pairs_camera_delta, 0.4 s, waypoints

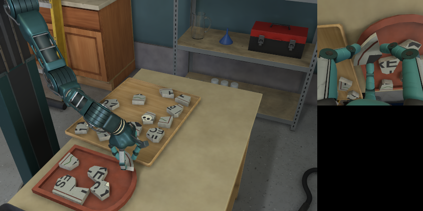R -119 196 1119, 2 81 59, -89 29 -36, 44, tips 0 -31 152, 27 15 152, -26 15 152. Base. Camera 899, -2 -81 -59

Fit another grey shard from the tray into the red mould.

position x=-2 y=+32 z=-10 rotation rx=-0.1 ry=+15.6 rz=+11.2 grip=-14 thumb thumb_x=+0 thumb_y=+10 thumb_z=-3 index index_x=-13 index_y=-7 index_z=-5 middle middle_x=+12 middle_y=-7 middle_z=-5 | base forward=+0 left=+0 turn_left=+0.0
